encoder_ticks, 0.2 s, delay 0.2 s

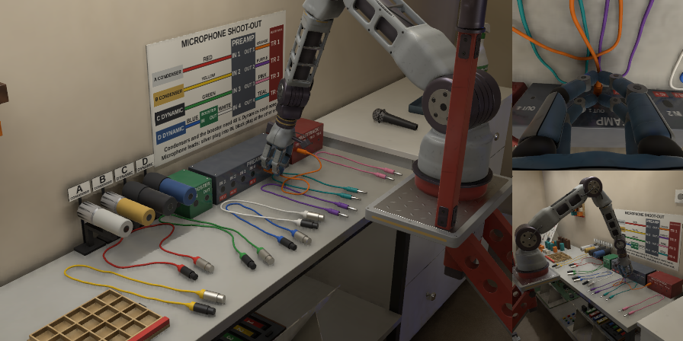R joints 13 53 106 29 10 -136, 776 -112 54, 24 3 -97, -10 99 0, 0, tips 19 -5 148, 18 7 148, -18 7 144, -18 -8 144. Torso joints 549. Base. Camera -309 1359 866, 56 -72 -41, -79 -62 0
2194,2650,3251,2374,2157,496,0,19,-5,148,18,7,148,-18,7,144,-18,-8,144,549,0,0,2048

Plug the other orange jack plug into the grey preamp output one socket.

2191,2656,3232,2353,2161,521,0,18,5,143,18,-6,142,-18,5,143,-18,-7,143,549,0,0,2048
